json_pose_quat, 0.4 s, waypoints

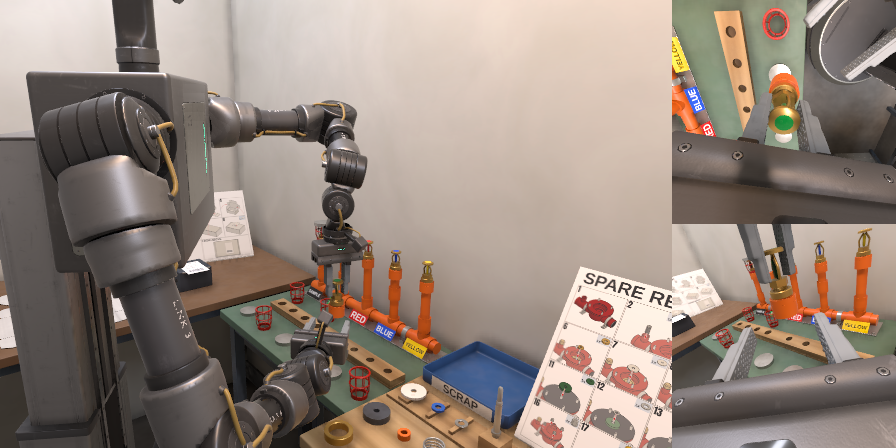R 372 119 185, 31 95 0, 95 -31 0, 66. L 398 195 237, 0 0 -100, -96 -27 0, 28. Base. Camera 268 -837 668, 12 96 -25, 99 -12 1
{"right": {"position": [0.372, 0.119, 0.185], "rotation": [0.417, -0.572, -0.415, -0.571], "gripper": 0.066}, "left": {"position": [0.398, 0.195, 0.237], "rotation": [0.001, 0.796, -0.605, -0.001], "gripper": 0.028}, "base": [0.000, 0.000, 0.000]}

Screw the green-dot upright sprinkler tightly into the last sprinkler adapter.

{"right": {"position": [0.389, 0.172, 0.186], "rotation": [0.417, -0.573, -0.416, -0.570]}, "left": {"position": [0.398, 0.196, 0.237], "rotation": [0.001, 0.940, -0.341, -0.001], "gripper": 0.000}}
